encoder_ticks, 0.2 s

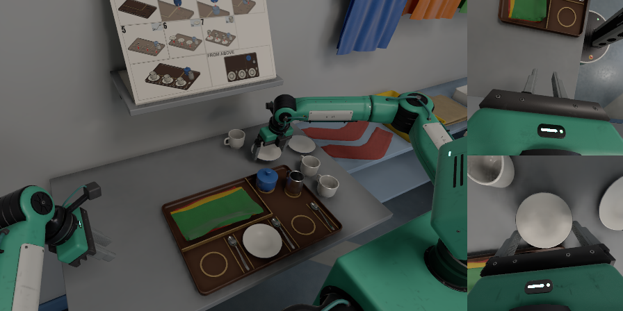R joints 100 26 -103 85 -88 77 -121, 685 -105 47, 17 0 -99, 1 -100 0, 109. L joints 71 91 -56 103 122 -96 -71, 444 487 156, 1 -49 -87, -100 0 -1, 30. Torso joints 477. Base. Camera 0 461 774, 65 -39 -65, -46 -88 8
3190,2343,876,3019,1042,2924,670,109,2855,3079,1415,3224,3437,956,1236,30,477,0,0,2048

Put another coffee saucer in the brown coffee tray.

3190,2293,885,3000,1045,2932,702,105,2855,3079,1416,3225,3437,956,1236,30,477,0,0,2048
